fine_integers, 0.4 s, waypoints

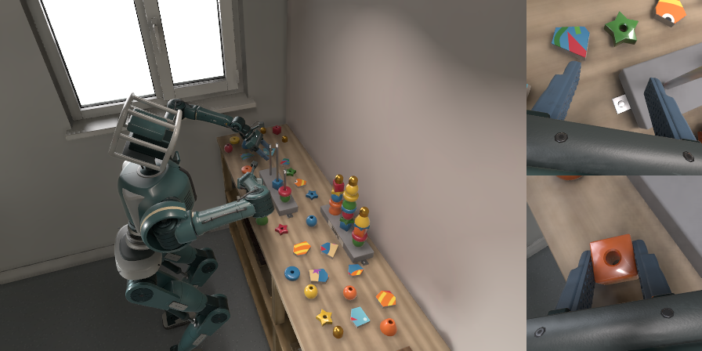R 437 169 33, 24 65 -72, 94 -35 0, 37. L 562 302 100, 60 -36 -72, -51 -86 0, 64. Base. Camera 111 -1122 1166, 22 75 -63, 95 -30 -3
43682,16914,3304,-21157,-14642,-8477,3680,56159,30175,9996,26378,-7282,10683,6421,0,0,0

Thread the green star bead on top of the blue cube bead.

44597,14223,9986,-21826,-13921,-8759,0,59028,28351,9153,25060,-9734,10120,6421,5,-7,-1
